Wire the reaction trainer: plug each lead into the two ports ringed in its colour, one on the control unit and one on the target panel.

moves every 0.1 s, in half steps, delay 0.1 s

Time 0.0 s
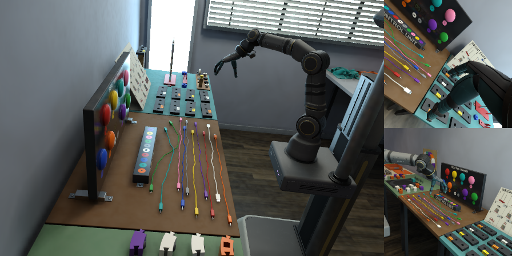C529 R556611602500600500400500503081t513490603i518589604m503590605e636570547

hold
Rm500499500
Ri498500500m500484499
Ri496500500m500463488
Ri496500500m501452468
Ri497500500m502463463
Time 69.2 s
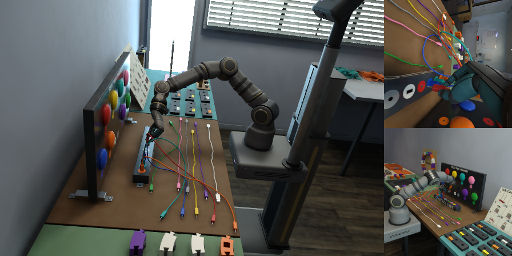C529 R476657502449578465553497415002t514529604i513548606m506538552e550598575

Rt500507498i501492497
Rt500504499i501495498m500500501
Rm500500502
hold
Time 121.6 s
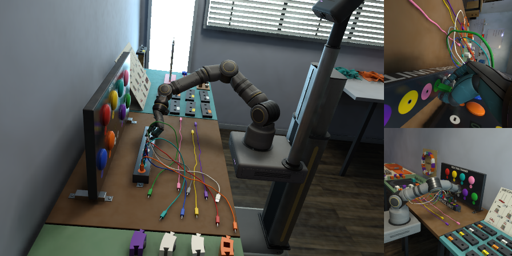C529 R474666528441575468553505415009t512525604i513555605m506537556e556604589

R503464496496500491500m500501504
R503462496496500491500t500499500i499500500m500500502
R503472496497500493500m499500502
hold
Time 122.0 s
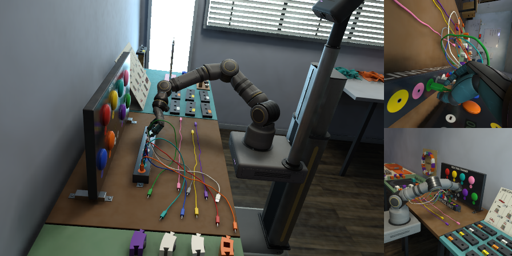C529 R475661527445576467553501415010t513524604i513555605m506538559e556602588

Rm500500502
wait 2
R500498502498502500500m500499501
Rt500502500i500498500
Rt500505500i500496500
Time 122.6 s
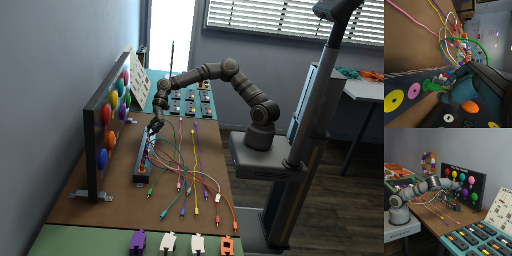C529 R475661527445577467552500415010t512523604i513555605m506537562e556602588

R500498502
Rt500504500i500496500
Rt500504500i500496500
Rt500504500i500496500
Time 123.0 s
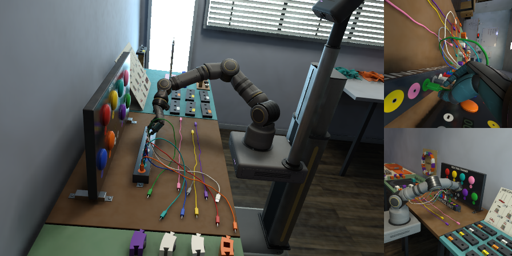C529 R475660527445577466552500414003t513528604i513551605m505537562e556602588

Rt500504500i501495500
Rt500504500i501495500
Ri501495500
Rt500503499i500497499
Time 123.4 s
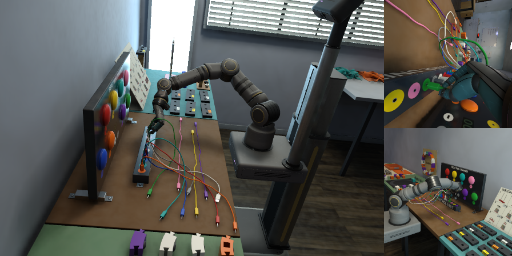C529 R475660527445577467552500414000t513531605i514547606m505537562e556602588

Rt501508497i501492497m500500499
Rt501512496i502488496m500500497
R500502500
R500508502m500500497
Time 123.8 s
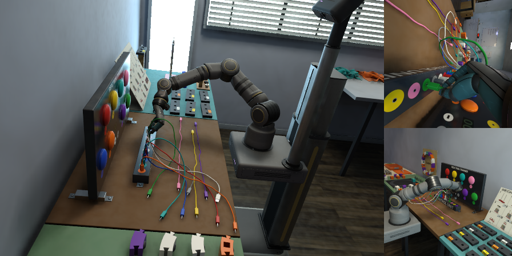C529 R475660527445577466552500414000t513532604i514546606m505537560e556602588

R497516504t501512496m500500497
R497524504t501513496i501488495
R497530504i502488495m500500497
R497528504
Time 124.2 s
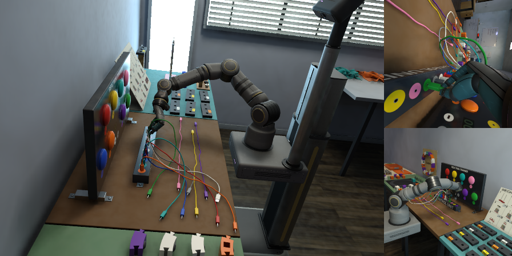C529 R475661527445576466552500414000t510533604i513546606m505537557e556603589

Rm500500498
Rm500500498
hold
hold
